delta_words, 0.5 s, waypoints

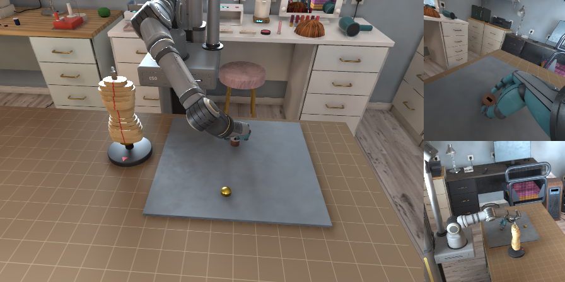R 79 515 674, -4 86 50, 100 0 9, 20, tips 13 16 104, 14 62 105, 5 37 62. Base. Camera 549, 1 62 79, 100 -1 0

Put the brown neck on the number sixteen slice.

R down 9 tipaway 0 open 3t499498500i499502500m500500501 B500500500
